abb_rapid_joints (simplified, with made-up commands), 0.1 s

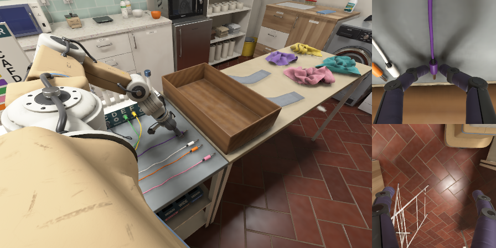R joints -29 146 23 111 -51 35 60, 365 -367 252, 0 0 -100, 0 100 0, 126, tips 0 -74 146, 0 74 147. L joints 80 90 -116 106 -27 -14 6, 343 525 19, 45 -1 -89, 2 100 0, 16, tips 0 17 145, 0 -16 146. Torso joints 535. Base. Head 55 44. Camera 65 69 589, 41 59 -70, 82 -57 0
T_ROB_R: MoveAbsJ [-28.9,145.9,22.5,111.0,-51.4,35.1,60.0], v10, fine, tool0;
T_ROB_R: g_MoveTo 126.1;
T_ROB_R: Set_thumb [0.0,-74.4,146.1];
T_ROB_R: Set_index [0.0,73.7,146.7];
T_ROB_L: MoveAbsJ [80.1,89.9,-116.3,106.0,-26.8,-13.8,6.4], v10, fine, tool0;
T_ROB_L: g_MoveTo 16.4;
T_ROB_L: Set_thumb [0.0,16.8,145.0];
T_ROB_L: Set_index [0.0,-16.2,145.6];
Set_torso [535.5];
Set_base [0.0,0.0,0.0];
Set_head [55.1,44.0];

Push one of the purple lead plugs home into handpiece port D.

T_ROB_L: MoveAbsJ [79.0,89.0,-117.0,105.4,-24.8,-14.3,6.1], v50, fine, tool0;
T_ROB_L: g_MoveTo 20.6;
T_ROB_L: Set_thumb [0.0,19.1,146.5];
T_ROB_L: Set_index [0.0,-18.1,147.0];
Set_base [0.2,0.0,0.0];
Set_head [54.9,43.9];
